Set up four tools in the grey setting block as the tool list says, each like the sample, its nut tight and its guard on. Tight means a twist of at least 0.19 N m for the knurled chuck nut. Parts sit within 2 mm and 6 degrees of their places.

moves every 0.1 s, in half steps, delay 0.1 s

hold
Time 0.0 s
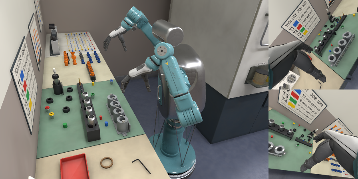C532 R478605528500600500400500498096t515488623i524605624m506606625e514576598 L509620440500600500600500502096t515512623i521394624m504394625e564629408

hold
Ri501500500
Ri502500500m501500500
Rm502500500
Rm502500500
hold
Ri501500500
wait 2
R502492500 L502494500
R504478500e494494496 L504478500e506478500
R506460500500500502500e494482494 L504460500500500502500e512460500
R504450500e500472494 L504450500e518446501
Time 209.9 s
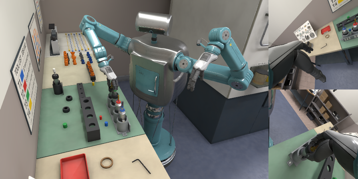C532 R474657501500600500547500412033t516523624i525572626m506571625e433577579 L576608439500600500565500576096t515512623i521394624m504394625e639614463

R500500500500536500500
R500498500500530500500e571436483
R500498500500528500500e561450484
R500500500500528500500e540470490
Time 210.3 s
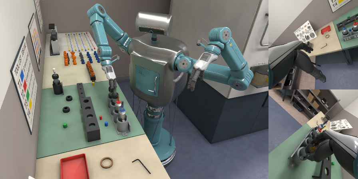C532 R474657501500600500527500404033t516523624i525572626m506571625e447562575 L576608439500600500565500576096t515512623i521394624m504394625e640614463

R500500502500528500500
R500500500500528500500
R500500500500544500500
R500500500500574500500e465534487
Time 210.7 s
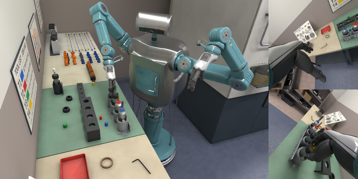C532 R474657501500600500506500400033t516523624i525572626m506571625e446563575 L576608439500600500565500576096t515512623i521394624m504394625e640614463

R500500498500596500500e470542459
R500500500498606500500e487542433
R500498500500608500500
R502498500500608500500e553500416
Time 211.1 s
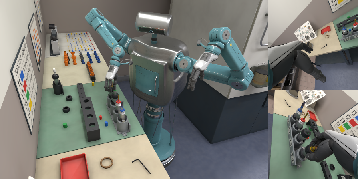C532 R474657501500600500438500422033t516523624i525571626m506571625e444570563 L576608439500600500565500576096t515512623i521394624m504394625e640614463

R502500498500608500500e551510416
R502500498500608500500
R502498498500608500500
R502498498500608502500
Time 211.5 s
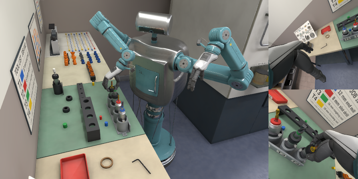C532 R474657500500600500400500498033t512523624i525571626m506572625e455572548 L576608439500600500565500576096t515512623i521394624m504394625e640614463

R502500500502598500500t507524493
R502498500500580500500e511530466
R500498498500556500500t512523494i497487497m499487496
hold
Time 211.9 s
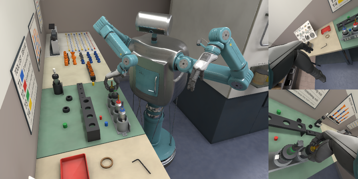C532 R474657501500600501411499547032t507524624i525571626m506571625e459577540 L576608439500600500565500576096t515512623i521394624m504394625e639614463

Rt515523493i496486496
Rt517523493
hold
Rt512519495i497488497m500491497
Rt506507499i499495499m500496499
R500496496498504498500t500499500i500501500m500501500
Rt500499500m500501500
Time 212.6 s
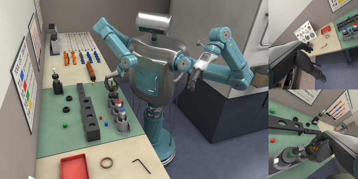C532 R474657501499600501412499547033t507524623i525572626m506572625e459578540 L576608439500600500565500576096t515512623i521394624m504394625e640614463

Rt500498500i500502500m500501500
R500498498500500500500t501498500i500502500m500501500
Rt501494500i500504500m500504500
R500500500t504493501i499506500m500507500
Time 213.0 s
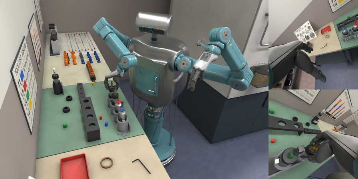C532 R475657500500600500412500548039t507521623i525575626m506575626e459578540 L576608439500600500565500576096t515512623i521394624m504394625e640614463

Rt506494501i499503500m500507499
Ri499501500m500502500
R500498500t504499500m500498500
R500490500
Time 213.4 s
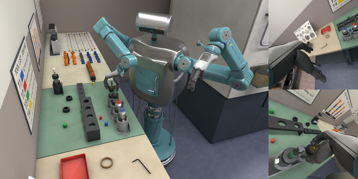C532 R475657500500600500412500548050t513515624i524579626m506581625e459577540 L576608439500600500565500576096t515512623i521394624m504394625e640614463

R500476500
R500460500t501500500
R500444500
R500428500e513462527
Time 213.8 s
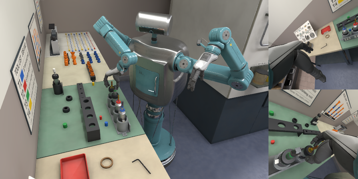C532 R475650500500600500412500548049t515515624i524579626m506579625e459574543 L576608439500600500565500576096t515512623i521394624m504394625e639614463

R500422500e523454531
R500426500e521462529
R500440500
R500458500
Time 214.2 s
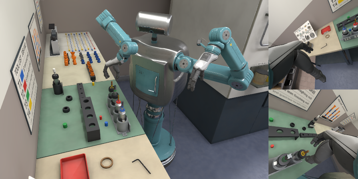C532 R475635500500600500412500548049t515515624i524579626m506579625e463567548 L576608439500600500565500576096t515512623i521394624m504394625e639614463

R500474500
R500488500
hold
hold
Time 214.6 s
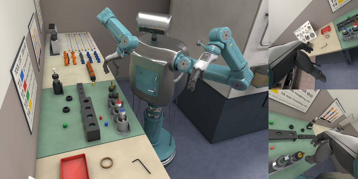C532 R475630500500600500412500548049t515515624i524579626m506579625e464566549 L576608439500600500565500576096t515512623i521394624m504394625e640614463

hold
B500501500
B501506498
B502517493
R502500498 B503530488
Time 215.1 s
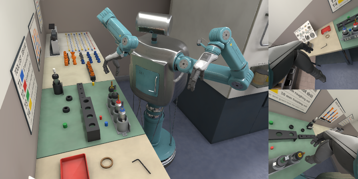C532 R476630499500600500413500549049t515515624i524579626m506579625e465566548 L577608437500600500565500576096t515512623i521394624m504394625e641614460

B503542483
B504551480
B505557477
B506561475
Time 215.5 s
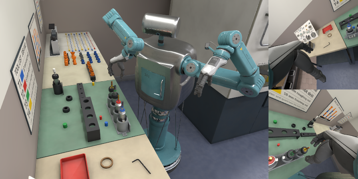C532 R485630490500600500415500553049t515515624i524579626m506579625e479566538 L583608423500600500569500572096t515512623i521394624m504394625e649614440

B507562475
B506559476
B505554478
B504547481
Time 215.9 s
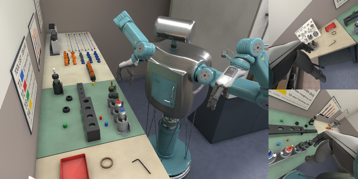C532 R499630474500600500420500560049t515515624i524579626m506579625e495566524 L591608399500600500575500566096t515512623i521394624m504394625e657614414

B504537485
B503525490
B501513495
hold
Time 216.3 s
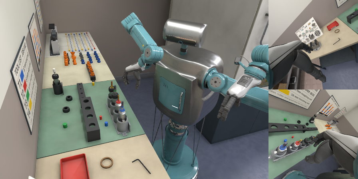C532 R504630467500600500422500563049t515515624i524579626m506579625e502566517 L594608388500600500577500564096t515512623i521394624m504394625e660614401

hold
hold
hold
hold
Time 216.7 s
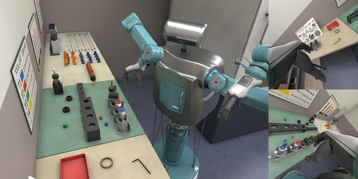C532 R504630467500600500422500563049t515515624i524579626m506579625e502566517 L594608389500600500577500564096t515512623i521394624m504394625e660614402

hold
hold
R492494502500496500500
R482490503500492500500
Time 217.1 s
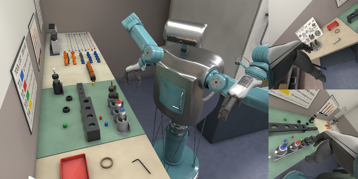C532 R504630467500600500421500562049t515515624i524579626m506579625e502565518 L594608389500600500577500564096t515512623i521394624m504394625e660614401

R462496506500484500500
R441508512500476500500
R421518515500468500500
R409526516500464500500
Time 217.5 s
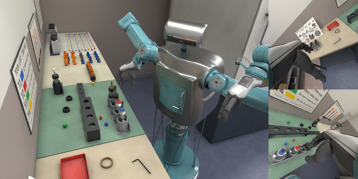C532 R490631470500600500411500545049t515515624i524579626m506579625e494567524 L594608389500600500577500564096t515512623i521394624m504394625e660614401

R405532516500462500500
R405536516500460500500e447524560
R407536516498460500500
R407538518498460502500
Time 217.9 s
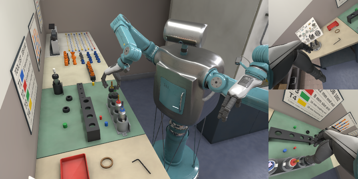C532 R472638473501600500402501522049t515515624i524579626m506579625e483572537 L594608389500600500577500564096t515512623i521394624m504394625e660614401

R405540518500460502500
R405542516500462500500
R405544516500462500500
R405546516498460502500
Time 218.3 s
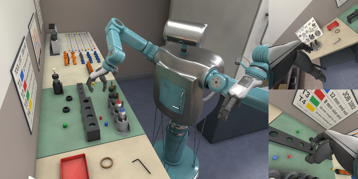C532 R453647476501600501400501493049t515515624i524579626m506579625e473582549 L594608389500600500577500564096t515512623i521394624m504394625e660614401

R405546518498460502500
R405546518498462500500e472562551
R405548516498462500500e476562543
R403552516498462502500e483552529
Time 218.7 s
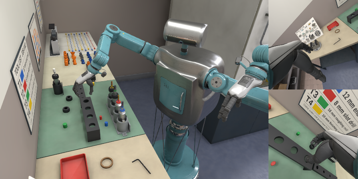C532 R430658480501600501408501462049t515515624i524579626m506579625e468594560 L594608389500600500577500564096t515512623i521394624m504394625e660614401

R403554516498460502500
R405554516498460500500
R411556516498464500500
R421558513498470502500
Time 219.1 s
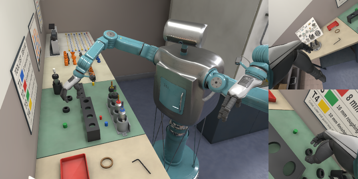C532 R411670484501600501421501438049t515515624i524579626m506579625e465604562 L594608389500600500577500564096t515512623i521394624m504394625e660614401

R446554506498480502500
R472548503498488502500
R490530500
R496514500
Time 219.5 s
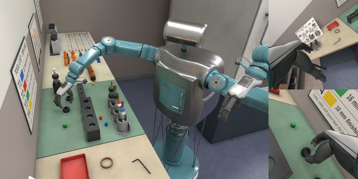C532 R406678485500600500427500432049t515515624i524579626m506579625e463612560 L594608389500600500577500564096t515512623i521394624m504394625e660614401

R500504498500500500500
R500502500
hold
hold
hold
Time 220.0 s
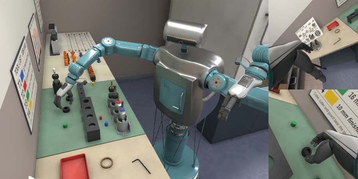C532 R406679485500600500427500432049t515515624i524579626m506579625e463612559 L594608389500600500577500564096t515512623i521394624m504394625e660614401

R500510500
R500520500
R500530500
R500532500t500503500i500496500m501497500e498508490
R500526500t500505500i500494500m501495500
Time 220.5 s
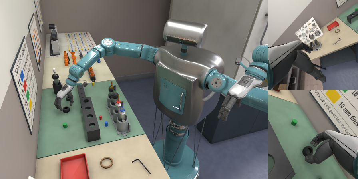C532 R406684485500600500427500432048t515515624i524578626m506578625e463614558 L594608389500600500577500564096t515512623i521394624m504394625e660614401

R500514498m500495500
Rt500504500m500496500
R500502500t500504499i499497499m500498499
Rt501509499i499495499m500496499
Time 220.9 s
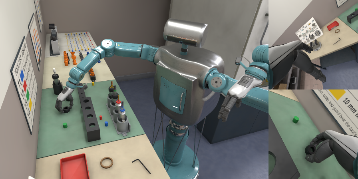C532 R406686485500600500427500432038t515520624i524573626m507573625e463615558 L594608389500600500577500564096t515512623i521394624m504394625e660614401

Rt501514497i499492498m500494498
Rt501517496i499491498m499492497
Rt501517496i499491498
Rt501518496i499489498m500491498
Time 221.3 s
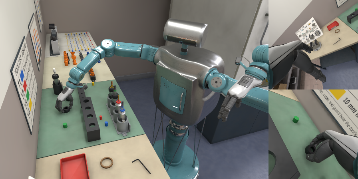C532 R406686485500600500427500432035t515522624i524572625m506572624e463615558 L594608389500600500577500564096t515512623i521394624m504394625e660614401

hold
hold
hold
R500488500
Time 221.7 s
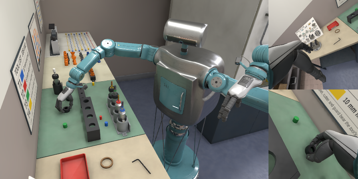C532 R406686485500600500427500432034t515522624i524571625m507571625e463615558 L594608389500600500577500564096t515512623i521394624m504394625e660614401

R504474498500498500500
R518452493500492500500
R535436485500484500500
R555426478500476500500
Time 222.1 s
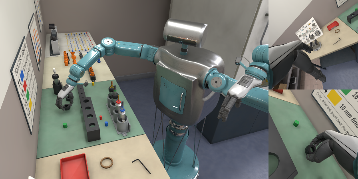C532 R409677483500600500431500428034t515522624i524571625m507571625e463611560 L594608389500600500577500564096t515512623i521394624m504394625e660614401

R571426471500468500500e507464520
R581430465500462498500e507466514
R586434463502460498500
R588438464502460498500
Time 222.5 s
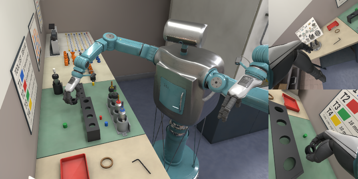C532 R425663477500600500451500413034t515522624i524571625m507571625e465605564 L594608389500600500577500564096t515512623i521394624m504394625e660614401

R590442464500460500500
R590448464500460498500
R588450464500460498500e504480488
R588454464500460498500e505476480
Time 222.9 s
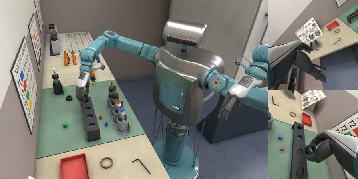C532 R446650468500600500482500402034t515522624i524571625m507571625e466601562 L594608389500600500577500564096t515512623i521394624m504394625e660614401

R588454464500460500500
R588458464500460500500
R588460464500460498500
R587462466500460498500t503518496
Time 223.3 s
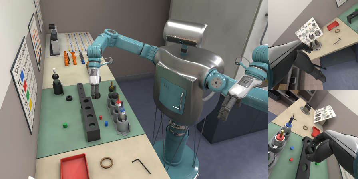C532 R463642461499600500507500400034t515522624i524571625m507571625e466597556 L594608389500600500577500564096t515512623i521394624m504394625e660614401

R586464463500460498500
R586468463500462498500e508484454
R585472465500462498500
R581478467500464500500
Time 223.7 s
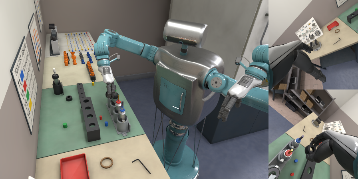C532 R483635453500600500538500408034t516522624i524571625m507571625e468594547 L594608389500600500577500564096t515512623i521394624m504394625e660614401

R571488471500468500500
R551502478500476500500
R533516487500484498500
R516518495
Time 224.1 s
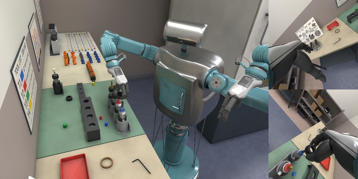C532 R493636449500600501552500415034t516522624i524571625m507571625e469595539 L594608389500600500577500564096t515512623i521394624m504394625e660614401

R506512498
hold
hold
hold
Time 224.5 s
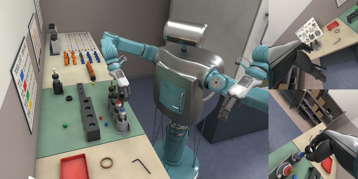C532 R493637449500600500552500415034t516522624i524571625m507571625e468596538 L594608389500600500577500564096t515512623i521394624m504394625e660614401

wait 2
R498510498e500500500
R498522498t501519495e500500500
R498528498e498506500
R500528500
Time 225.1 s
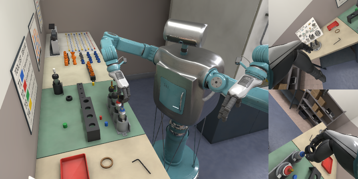C532 R493641449500600500552500415034t516522624i524571625m507571625e468597538 L594608389500600500577500564096t515512623i521394624m504394625e660614401

R500538500
R500548500
R500552500
R500546500
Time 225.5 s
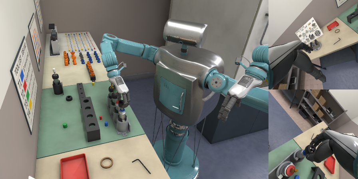C532 R493649449500600500552500415034t515522624i524571625m507571625e467601538 L594608389500600500577500564096t515512623i521394624m504394625e660614401

R500532500
R498520500
R500512500
R500508500
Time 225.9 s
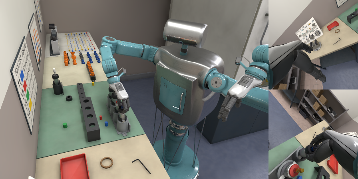C532 R493655449500600500552500415034t515522624i524571625m507571625e466604538 L594608389500600500577500564096t515512623i521394624m504394625e660614401

R500504500
hold
hold
R498502500500520500500e504478508
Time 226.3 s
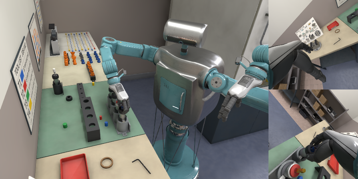C532 R493656449500600500552500415034t515522624i524571625m507571625e466604538 L594608389500600500577500564096t515512623i521394624m504394625e660614401

R500502500500540500500
R500502500500560502500e517434515
R500502500500570500500
R500502502500576500500
